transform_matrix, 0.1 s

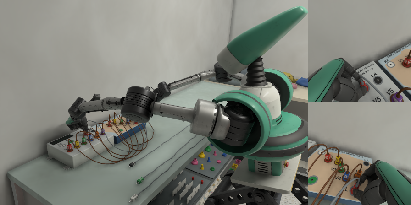R 661 -72 873, 11 37 -92, 98 -18 4, 0, tips 16 36 123, 16 57 125, 6 45 62, -10 43 56, -22 42 51. L 748 213 886, -1 -38 -92, -99 14 -5, 0, tips 16 -36 123, 16 -57 125, 6 -45 63, -10 -43 56, -21 -42 51. Base. Camera -135 913 1419, 54 -77 -34, -82 -58 2
right matrix: 0.155 0.982 0.106 0.661 0.909 -0.184 0.374 -0.072 0.387 0.039 -0.921 0.873; gripper: 0.000; thumb: 0.016 0.036 0.123; index: 0.016 0.057 0.125; middle: 0.006 0.045 0.062; ring: -0.010 0.043 0.056; little: -0.022 0.042 0.051
left matrix: -0.147 -0.989 -0.005 0.748 -0.913 0.137 -0.384 0.213 0.380 -0.052 -0.923 0.886; gripper: 0.000; thumb: 0.016 -0.036 0.123; index: 0.016 -0.057 0.125; middle: 0.006 -0.045 0.063; ring: -0.010 -0.043 0.056; little: -0.021 -0.042 0.051
base: 0.000 0.000 0.000

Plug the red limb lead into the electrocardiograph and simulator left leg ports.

right matrix: 0.161 0.983 0.092 0.660 0.912 -0.184 0.366 -0.072 0.377 0.025 -0.926 0.856; thumb: 0.020 0.069 0.107; index: 0.023 0.023 0.105; middle: 0.006 0.045 0.063
left matrix: -0.145 -0.989 -0.018 0.747 -0.915 0.141 -0.378 0.213 0.377 -0.039 -0.925 0.872; thumb: 0.019 -0.068 0.108; index: 0.023 -0.024 0.106
